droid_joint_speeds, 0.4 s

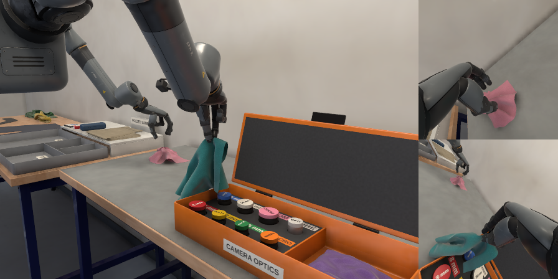R joints 99 124 -148 134 -21 3 84, 403 -286 233, 19 11 -98, 80 55 22, 0, tips 16 35 124, 24 49 125, 6 49 124, -14 43 56. L joints 85 64 -131 94 -9 -22 133, 628 245 127, 15 -2 -99, -98 11 -15, 42, tips 17 -18 123, 26 -76 124, 6 -76 125, -13 -40 67. Torso joints 821. Camera -159 -885 397, 67 71 -21, 73 -68 0

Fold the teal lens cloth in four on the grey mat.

[-0.11, 0.39, 0.04, -0.10, 0.58, 0.15, -0.61, 1.00, 0.000, 0.000, 0.000, 0.000, 0.000, 0.000, 0.000, 0.000, 0.000, 0.000, 0.000, 0.000, 0.00, 0.00, 0.00, 0.00, 0.00, 0.00, 0.00, 0.56, 0.000, 0.000, 0.000, 0.000, 0.000, 0.000, 0.000, 0.000, 0.000, 0.000, 0.000, 0.000, 0.000]
